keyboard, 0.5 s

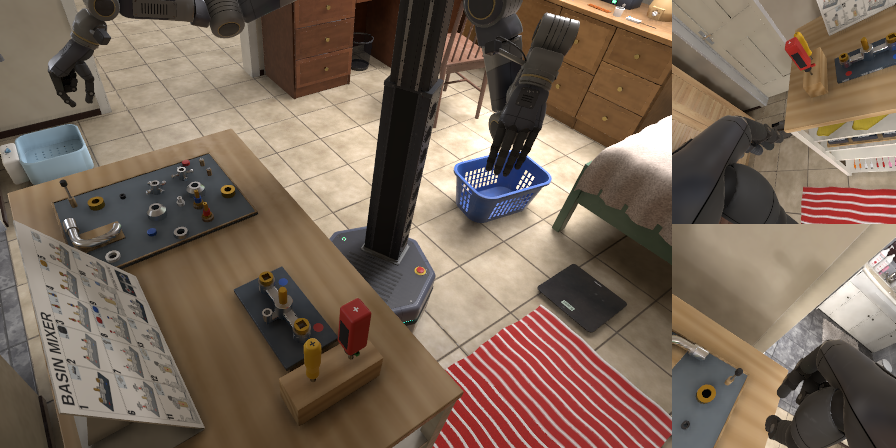R -601 567 992, 0 100 0, -85 0 -52, 10, tips 15 29 124, 15 64 125, 6 43 74, -10 40 66, -21 39 59. L 361 523 767, 0 100 0, 48 0 88, 96, tips 15 12 123, 21 -106 124, 4 -106 125, -13 -107 122, -28 -104 102. Base. Camera 1693, 3 70 72, 100 -4 0

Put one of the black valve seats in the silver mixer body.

R> a1 w1 L> a1 w1 B 46 -52 15.2
